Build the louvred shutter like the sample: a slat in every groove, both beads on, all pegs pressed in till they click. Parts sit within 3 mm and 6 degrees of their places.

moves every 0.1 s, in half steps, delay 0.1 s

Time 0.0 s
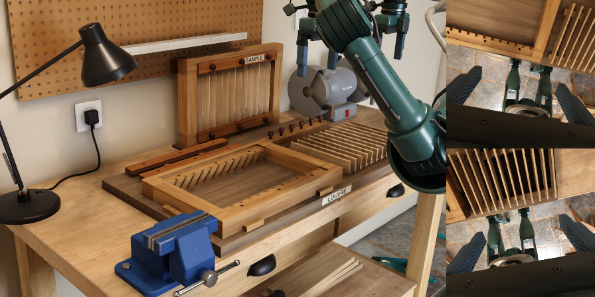C521 R618571622500600501573500568110e692533624 L559568568500600500573500568110e555530495

hold
B500502500
B501506500
B503512500
B504518500
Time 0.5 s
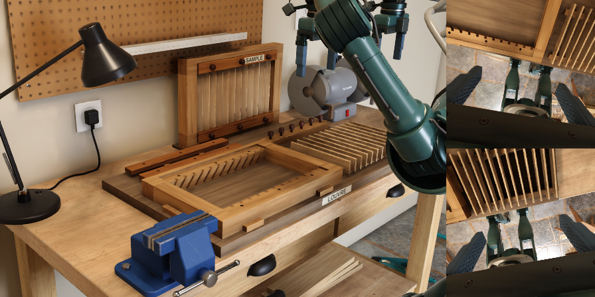C521 R617571621500600501573500568110e691533624 L558568567500600500573500568110e555530494

B505523499
B505528499
B506531499
B507533500
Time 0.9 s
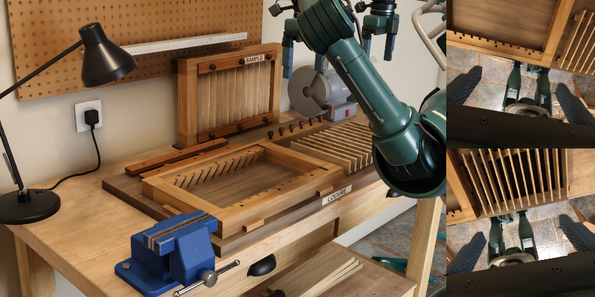C521 R608571616500600501573500568110e683533618 L549568561500600500573500568110e546530489

B507534500
B507535499
B507534499
B506531499
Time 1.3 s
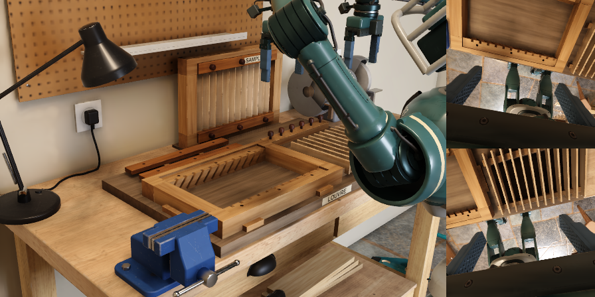C521 R595571607500600501573500568110e670533610 L536568553500600500574500568110e533530481

B506528500
B505524500
B504519500
B503513499
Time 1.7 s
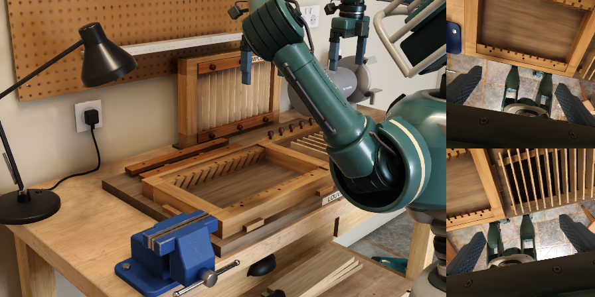C521 R584571601500600501573500568110e659533603 L525568547500600501574500568110e522530474

B502508500
hold
hold
hold
